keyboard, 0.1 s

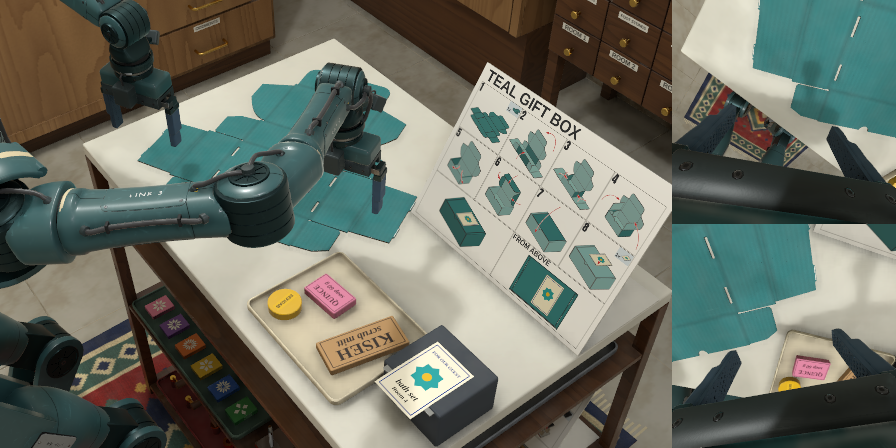R -1 986 1072, 0 100 0, 90 0 -43, 110. L -339 981 1237, 0 100 0, 90 0 -43, 110. Base. Camera 1108, -1 70 71, 100 1 0

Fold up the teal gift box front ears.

R> f4 L> f4
